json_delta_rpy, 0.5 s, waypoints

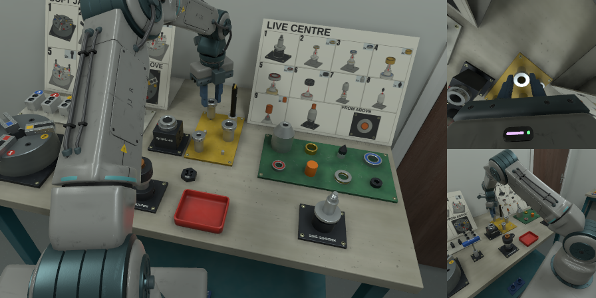R 685 -123 77, -1 0 -100, 53 -85 -1, 34. Base. Camera -115 -136 635, 73 -3 -68, 0 -100 4

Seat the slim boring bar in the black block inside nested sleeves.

{"arm": {"position": {"x": -13.3, "y": 13.5, "z": 76.7}, "rotation": {"roll": -0.1, "pitch": -0.1, "yaw": 0.0}, "grip": 0.00}, "base": {"forward": 0.1, "left": 0.0, "turn_left": 0.0}}
